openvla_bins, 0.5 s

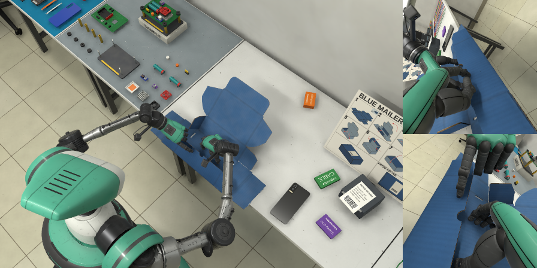R 40 85 1876, 7 48 88, -60 -68 42, 74, tips 14 2 124, 21 91 125, 3 91 125, -12 93 122, -28 94 108. L -79 23 1879, 37 17 91, -72 -57 40, 0, tips 33 -78 95, 29 -112 121, 5 -40 64, -10 -37 59, -22 -38 54. Base. Camera 1699, -7 -48 -87

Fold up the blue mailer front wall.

128 128 128 128 128 128 194 129 127 129 128 128 127 128 128 128 128 128 128 128 128 128 77 127 122 121 125 113 0 128 128 128 128 129 129 128 128 128 128 128 128 128 128 128 128 128 128
